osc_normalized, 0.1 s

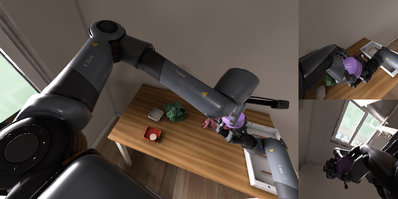R 511 -117 325, 0 36 93, -54 79 -30, 62, tips 16 10 124, 27 89 125, 6 89 124, -14 42 56. L 508 -103 359, -3 -31 -95, -100 2 2, 63, tips 17 -8 124, 27 -87 125, 6 -87 125, -15 -79 121. Camera 119 41 720, 59 35 -73, 52 -86 0

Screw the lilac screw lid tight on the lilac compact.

[0.000, 0.000, 0.000, 0.000, 0.000, 0.000, 0.01, 0.000, 0.000, 0.000, 0.000, 0.000, 0.000, 0.000, 0.000, 0.000, 0.000, 0.000, 0.000, 0.000, -0.001, -0.006, 0.004, -0.068, -0.195, -0.01, 0.000, 0.000, 0.000, 0.000, 0.000, 0.000, 0.000, 0.000, 0.000, 0.000, 0.000, 0.000]
